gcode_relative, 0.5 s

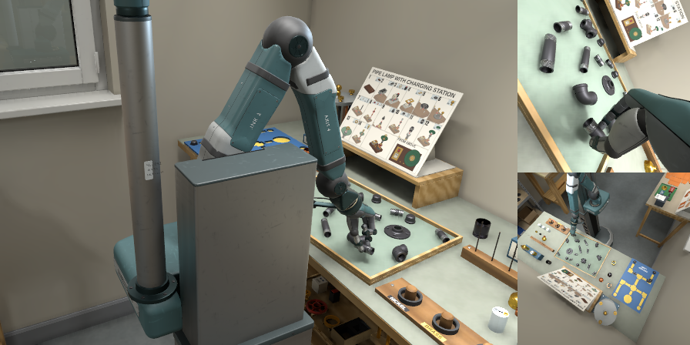R 18 -420 57, -28 -8 -96, 27 -96 0, 7, tips 15 30 124, 16 60 125, 7 44 66. Base. Camera -770 369 743, 79 -46 -41, -49 -87 3

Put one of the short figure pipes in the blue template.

G91 G1 X91.2 Y4.2 Z27.2 A-0.2 B0.2 C13.3 S0.0
M100 (middle) 0.1 1.1 -1.2
